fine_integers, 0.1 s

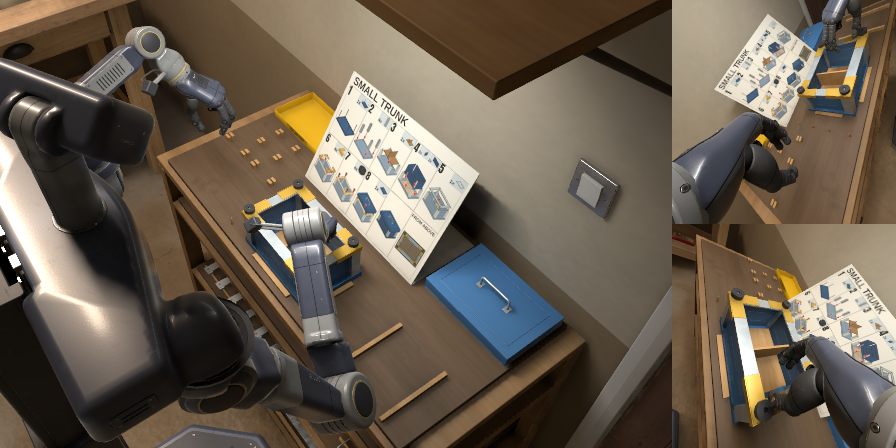R 426 78 141, 0 0 -100, 68 73 0, 44, tips 18 21 124, 24 80 125, 7 80 125, -10 40 66, -21 39 60. L 417 454 219, -1 -1 -100, -76 65 0, 34, tips 15 -22 124, 24 -72 126, 6 -71 125, -10 -40 66, -22 -39 60. Base. Camera -33 -647 1222, 38 53 -76, 81 -59 0
42552,7757,14134,11525,29214,-3,4411,1805,2125,12423,2362,8027,12535,673,8045,12519,-996,3992,6588,-2112,3939,5964,41674,45354,21920,13093,-28475,50,3440,1519,-2201,12417,2383,-7173,12550,582,-7107,12512,-1006,-3992,6594,-2160,-3888,5956,0,0,0

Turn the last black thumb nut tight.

42039,6453,13969,11145,29371,-22,4981,1105,1525,12423,2362,8110,12511,670,8063,12523,-999,3996,6604,-2155,3929,5904,41649,45313,21949,13096,-28479,49,3464,1566,-2210,12411,2378,-7156,12547,591,-7068,12517,-1009,-3997,6596,-2137,-3883,5961,5,-17,-6
